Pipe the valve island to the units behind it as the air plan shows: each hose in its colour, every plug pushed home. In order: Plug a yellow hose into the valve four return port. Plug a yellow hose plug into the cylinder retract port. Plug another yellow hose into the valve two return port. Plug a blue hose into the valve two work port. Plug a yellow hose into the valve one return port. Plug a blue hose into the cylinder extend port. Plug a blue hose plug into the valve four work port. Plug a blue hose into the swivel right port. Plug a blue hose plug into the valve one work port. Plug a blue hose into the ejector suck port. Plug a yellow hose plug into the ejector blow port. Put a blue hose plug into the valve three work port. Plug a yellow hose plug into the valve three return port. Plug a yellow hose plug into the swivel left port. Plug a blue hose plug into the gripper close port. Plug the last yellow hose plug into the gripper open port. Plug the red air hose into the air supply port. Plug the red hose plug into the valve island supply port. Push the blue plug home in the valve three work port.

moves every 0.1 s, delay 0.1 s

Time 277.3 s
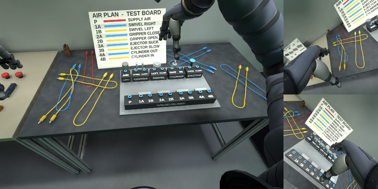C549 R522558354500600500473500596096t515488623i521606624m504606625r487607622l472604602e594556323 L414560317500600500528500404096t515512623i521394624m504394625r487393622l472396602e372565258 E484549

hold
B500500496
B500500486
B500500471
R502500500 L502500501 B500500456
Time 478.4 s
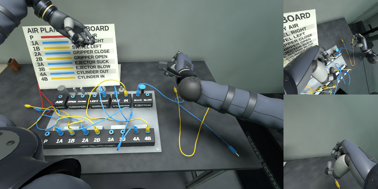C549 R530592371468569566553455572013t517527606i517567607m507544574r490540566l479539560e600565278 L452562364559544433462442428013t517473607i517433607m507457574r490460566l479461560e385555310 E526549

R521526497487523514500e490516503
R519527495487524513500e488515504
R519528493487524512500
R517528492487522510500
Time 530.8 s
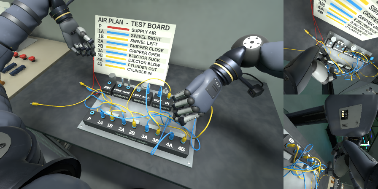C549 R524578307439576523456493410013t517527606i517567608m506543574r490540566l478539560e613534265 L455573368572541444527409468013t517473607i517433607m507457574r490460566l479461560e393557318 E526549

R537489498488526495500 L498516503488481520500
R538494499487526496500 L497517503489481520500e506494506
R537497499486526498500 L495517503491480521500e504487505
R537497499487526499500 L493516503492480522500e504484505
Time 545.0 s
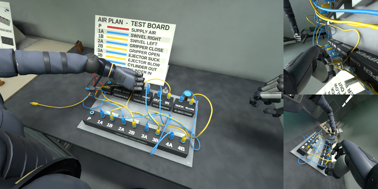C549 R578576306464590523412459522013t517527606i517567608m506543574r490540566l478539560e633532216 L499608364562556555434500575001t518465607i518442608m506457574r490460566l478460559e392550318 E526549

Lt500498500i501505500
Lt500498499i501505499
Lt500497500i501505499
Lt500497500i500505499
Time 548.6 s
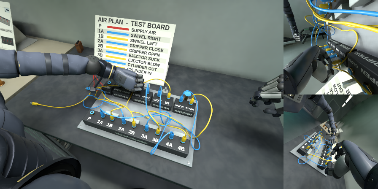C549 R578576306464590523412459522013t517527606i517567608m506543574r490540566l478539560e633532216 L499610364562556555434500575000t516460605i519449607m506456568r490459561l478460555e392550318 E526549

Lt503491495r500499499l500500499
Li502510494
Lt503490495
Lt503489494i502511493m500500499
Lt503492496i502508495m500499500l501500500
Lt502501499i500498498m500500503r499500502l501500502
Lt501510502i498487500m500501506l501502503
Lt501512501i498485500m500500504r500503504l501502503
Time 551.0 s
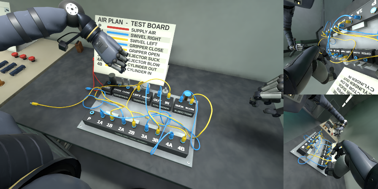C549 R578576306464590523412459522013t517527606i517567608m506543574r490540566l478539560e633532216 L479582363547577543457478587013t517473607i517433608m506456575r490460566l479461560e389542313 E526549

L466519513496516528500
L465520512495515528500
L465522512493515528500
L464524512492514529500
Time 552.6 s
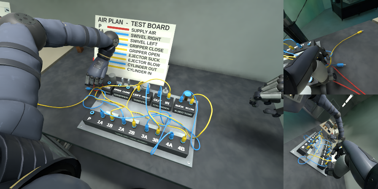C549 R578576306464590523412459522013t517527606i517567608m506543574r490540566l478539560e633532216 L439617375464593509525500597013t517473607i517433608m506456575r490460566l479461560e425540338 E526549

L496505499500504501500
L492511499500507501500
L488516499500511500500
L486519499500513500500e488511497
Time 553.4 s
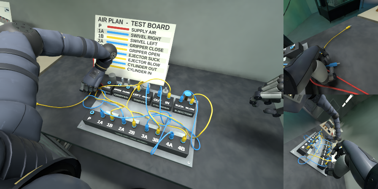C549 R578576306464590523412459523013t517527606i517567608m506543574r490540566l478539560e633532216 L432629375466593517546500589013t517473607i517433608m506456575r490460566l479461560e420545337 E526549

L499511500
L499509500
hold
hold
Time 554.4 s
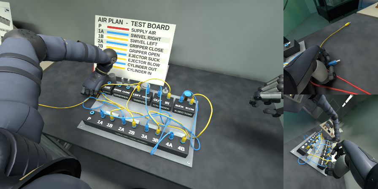C549 R578576306464590523412459522013t517527606i517567608m506543574r490540566l478539560e633532216 L431634375467593517546500589008t517469607i518437608m507456575r490460566l479461560e420549337 E526549

Li501505500
Lt500498500i501505500
Lt500497500i500505500
Lt500500499i500501499
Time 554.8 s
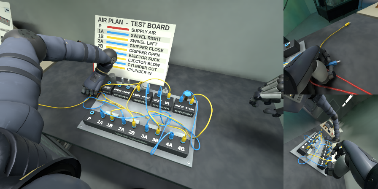C549 R578576306464590523412459522013t517527606i517567608m506543574r490540566l478539560e633532216 L431634375467593517546500589003t517467607i519442608m507456575r490460566l479461560e420549337 E526549

L500501500t501496497i501505497m500500499r500500499l500500499
Lm500500497r500499498l500500498
Lr500500497
Lt500496498i500505498m500500497r500500498l501500498
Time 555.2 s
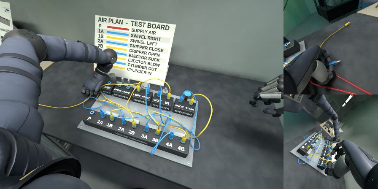C549 R578576306464590523412459522013t517527606i517567608m506543574r490540566l478539560e633532216 L431634375467593517546500589002t518467606i519443607m507456573r490460565l478461559e420550337 E526549

Lt500495498i501505498m500500498r500500498
Lt500494497i501506497m500500497r500499497l501499498
Li501507497m500500497r500500497l500500498
Lt500493497m500500497r500500497l500500498
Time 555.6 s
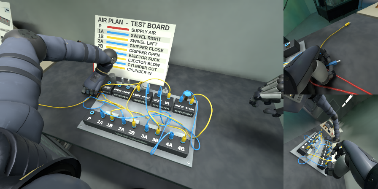C549 R578576306464590523412459522013t517527606i517567608m506543574r490540566l478539560e633532216 L431634375467593517546500589001t518466606i519444608m507456570r490459562l479460556e420550337 E526549

Lt501492496i502508496m500500497r500500497l500500498
Lt501491496i502509496m500500497l500499498
Lt501490495i502509495r500499498
Lt500491495m500499498l500499498
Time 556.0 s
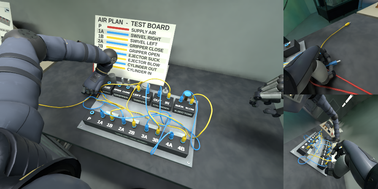C549 R578576306464590523412459522013t517527606i517567608m506543574r490540566l478539560e633532216 L431634375467593517546500589001t518466607i519444608m507456566r490459559l478460554e420550337 E526549

Lt501489494i501511494m500499498r500499498
Lt501491495i501509495
L500499500t501490495i501510495r500499499l500499499
L500498500t501488494i502511494r500499499
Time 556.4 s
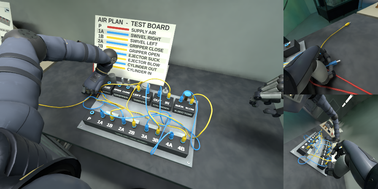C549 R578576306464590523412459522013t517527606i517567608m506543574r490540566l478539560e633532216 L431634375467593517546500589001t518466606i519444608m507455564r490458557l478459552e420550337 E526549

L500495500t501489494m500500499
L500492500t501490495i502509495r499499499
L499490500500499499500
L497488500499496496500
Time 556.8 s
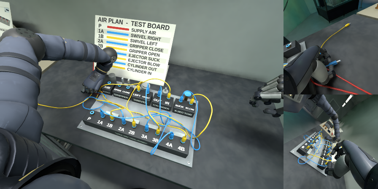C549 R578576306464590523412459523013t517527606i517567608m506543574r490540566l478539560e633532216 L431632375467593517546500589001t518466607i520444608m507455563r490457556l478458551e420549337 E526549

L495483501498491492500
L493476503498487489500
L484474504498483486500
L472476505499480482500
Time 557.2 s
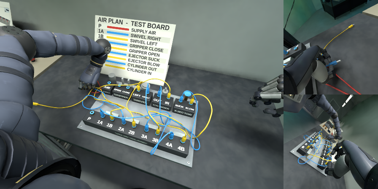C549 R578576306464590523412459522013t517527606i517567608m506543574r490540566l478539560e633532216 L430624375475596512535498594001t518466607i520444608m507455562r489457556l478458551e415546334 E526549

L458482507501480478500i501510494
L446490510504480477500i501509495
L440494509507480477500i502510494
L442494506509481477500t501488494i503512493
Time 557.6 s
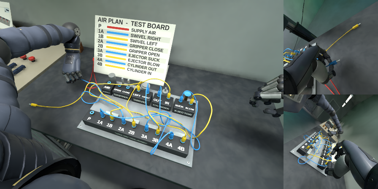C549 R578576306464590523412459522013t517527606i517567608m506543574r490540566l478539560e633532216 L414616378502600510504490599001t518466607i519444608m507455562r489457556l478458551e401547326 E526549

L458484499511483477500t501486492i501514491
L482471490512483478500t501484491i501515490
L506461481512485481500t501485492i503514491
L526457476510489484500t501488494i502512493
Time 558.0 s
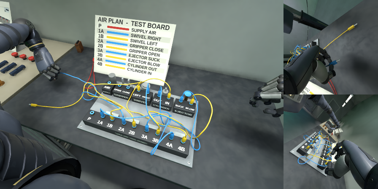C549 R578576306464590523412459523013t517527606i517567608m506543574r490540566l478539560e633532216 L398609379531591529472479594001t518466606i520444609m507455562r489457556l478458551e388549313 E526549

L539458475508491486500t501486493i502514491
L546463476506492487500t502485491i504515489
L551469477505492488500t502483490i504517488e488518469
L555474477505493487500t502481489i504518487
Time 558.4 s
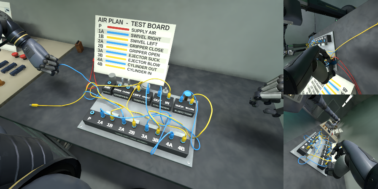C549 R578576306464590523412459522013t517527606i517567608m506543574r490540566l478539560e633532216 L412591370543578546453475585001t518465607i518444609m507455562r489457556l478458551e376554293 E526549

L558480479504493487500
L561485481503493487500
L563490484503494487500i504519486e498507491
L564494488503494486500e500506497
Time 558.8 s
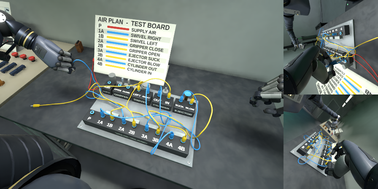C549 R578576306464590523412459522013t517527606i517567608m506543574r490540566l478539560e633532216 L437582361550566556440479577001t518465607i519444609m507455562r489457556l478458551e373559284 E526549

L565499495503493486500e502500506
L564505503503493486500
L561514511503493486500
L557524517503494486500
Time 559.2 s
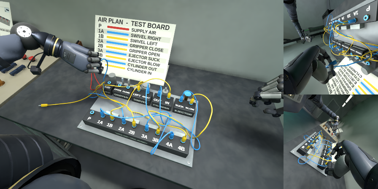C549 R578576306464590523412459523013t517527606i517567608m506543574r490540566l478539560e633532216 L464580360555553565429489569001t518465607i519444609m507455562r489457556l478458551e373559287 E526549

L545535516502495489500
L528543511502496493500
L515544505
L507540502501499499500
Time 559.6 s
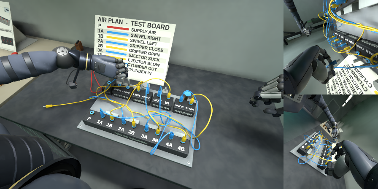C549 R578576306464590523412459523013t517527606i517567608m506543574r490540566l478539560e633532216 L483592366557542571422499563001t518465607i519444609m507455562r489457556l478458551e378553299 E526549

L504531500
L503522500t501486492i503515489
L501513500500500500500t500491495i502511492m500499499r500499499l500500499
L501506500t500492496i502510493
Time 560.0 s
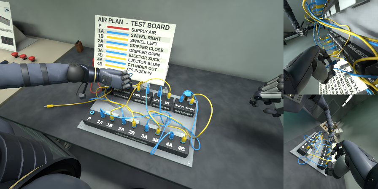C549 R578576306464590523412459522013t517527606i517567608m506543574r490540566l478539560e633532216 L485606367557541572422499562001t518465607i519444609m507455562r489457556l478458551e382552305 E526549

hold
Lm500501501l501500500
hold
hold
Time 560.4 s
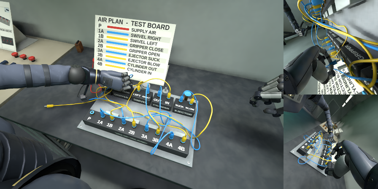C549 R578576306464590523412459522013t517527606i517567608m506543574r490540566l478539560e633532216 L485607367557541572422499562001t518466607i520444609m507454562r490456555l478458550e382552306 E526549

L501500500502500497500
L502501500505500495500
L502502501507501494500
L501501502507500495500
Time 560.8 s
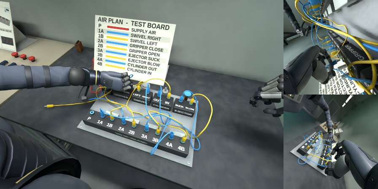C549 R578576306464590523412459522013t517527606i517567608m506543574r490540566l478539560e633532216 L486608367558536573422500562001t518466607i519444609m507455563r490456555l478458550e382553306 E526549

L500502501504499497500
L500504500
L500505499
L499505499
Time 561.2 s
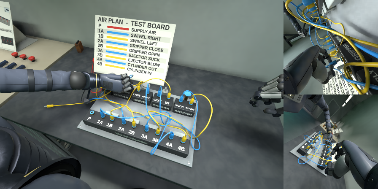C549 R578576306464590523412459522013t517527606i517567608m506543574r490540566l478539560e633532216 L486608368559529575422500562001t518466607i519444609m507455563r490456555l478458550e383554307 E526549

L498504498
L497503497
L498503497497501502500t501490496i501511493r500501501
L499505499494501505500t502488494i502513491
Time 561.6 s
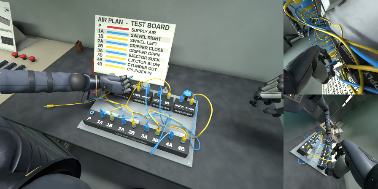C549 R578576306464590523412459522013t517527606i517567608m506543574r490540566l478539560e633532216 L485610367560528575422500562001t517466607i519444609m507455563r490456555l478458550e383554307 E526549

L499506500493500506500t503486493i503514490
L499507500493499506500t503484492i504516489
L499508500493499505500t503483490i504517487
L498510500494500504500t504481489i505519486
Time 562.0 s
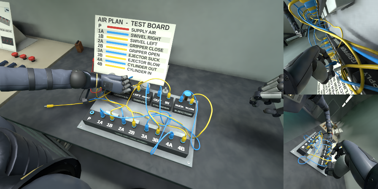C549 R578576306464590523412459522013t517527606i517567608m506543574r490540566l478539560e633532216 L485611367558539572422500562001t516466607i518444609m507455563r490457556l478458550e383553307 E526549

L498510501
L498510501
L498510500
L498509500
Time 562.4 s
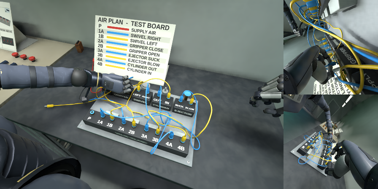C549 R578576306464590523412459522013t517527606i517567608m506543574r490540566l478539560e633532217 L485613368557543570422500563001t514466607i518444609m507455563r490457556l478458550e384553309 E526549

hold
hold
hold
L498503501t505486492i503515490
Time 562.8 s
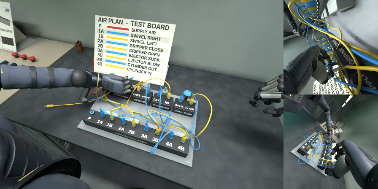C549 R578576306464590523412459522013t517527606i517567608m506543574r490540566l478539560e633532217 L485614368557543570422500563001t514466607i518444609m507455563r490457556l478458550e384553309 E526549

L498500501t502495498i501505497
L498499501t500501500i500499500
L498497501t499503500i499498500
L501491502t499504500i499497500
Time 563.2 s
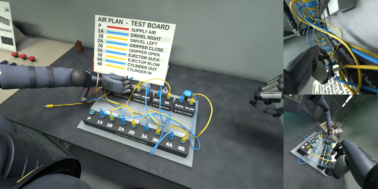C549 R578576306464590523412459523013t517527606i517567608m506543574r490540566l478539560e633532216 L485613367556544570422500563002t514466607i518443609m507455563r490457556l478458550e384553308 E526549

L503485503t500505501i500496500
L503485503t500501500
L502489501t502500500i500496499m500501504r500502502l500501501
L501494500t502499499i499498499m500502507r500501504l501502505
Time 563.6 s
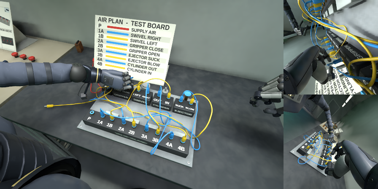C549 R578576306464590523412459522013t517527606i517567608m506543574r490540566l478539560e633532216 L485608368556544570422500562008t514470607i518439609m507455563r490457556l478458550e383552307 E526549

Lt503499500i500499499m500501508l500502504
Lm500500506r500501506l501502506
Lm499499504l500500503
Lt501496500i500504500m499500503r500501505l501501504
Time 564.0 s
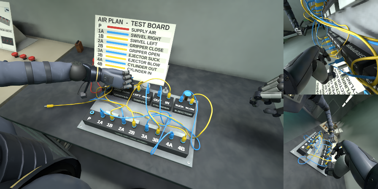C549 R578576306464590523412459522013t517527606i517567608m506543574r490540566l478539560e633532216 L486607368556544570422500562007t517469607i518437608m507457572r490459562l478461556e383552307 E526549

Lt500495500i500505500
Lt500496500i500505500
Li501505500l500500501
Li501505500
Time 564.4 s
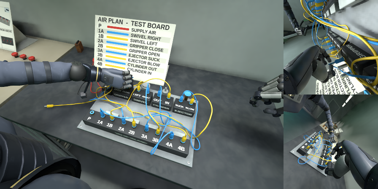C549 R578576306464590523412459522013t517527606i517567608m506543574r490540566l478539560e633532216 L486607368556544570422500562000t517464607i518441608m506457574r490460566l479461559e383552307 E526549

Lt501499500i501505500
Lt500498499i500505499
Lt500497500i500505499
Lt500496500i501505499
Lt500495499i501505498
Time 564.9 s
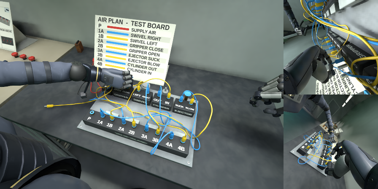C549 R578576306464590523412459522013t517527606i517567608m506543574r490540566l478539560e633532216 L486607368556544570422500562000t517463607i519447609m506457574r490460566l478461560e383552307 E526549

Lt500495499i501505498
Lt500496497i500505497
L500501500t501489493i502511492m500499498r500500498l501499498
L500503500t503482488i504517487m501500497r500500497
L500505500t503481487i504518486m500500497l501500497
L500508500m500500497r500500497l501500497
